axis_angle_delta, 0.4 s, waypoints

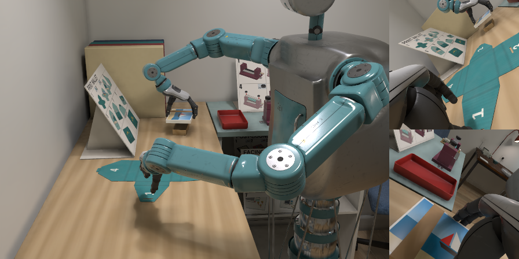R 337 -534 74, -9 -13 -99, -93 36 4, 95, tips 16 -14 122, 21 96 125, 4 97 125. L 551 1 58, 6 -34 -94, -15 93 -34, 27, tips 15 -18 124, 15 -76 125, 6 -43 74. Base. Camera 685 1042 590, -23 -91 -34, -97 25 0

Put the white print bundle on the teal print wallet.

right position: 0.0 0.0 2.5; rotation: -0.30 0.95 0.06 0.1; gripper: 8.0; thumb: -0.1 1.6 0.2; index: 0.0 -1.7 0.1; middle: 0.0 -1.0 0.0
left position: 0.0 0.0 0.0; rotation: 0.67 -0.57 -0.48 0.4; gripper: 2.8; thumb: 0.0 0.0 0.0; index: 0.0 0.0 0.0; middle: 0.0 0.1 0.1
base: 0.0 0.0 0.0
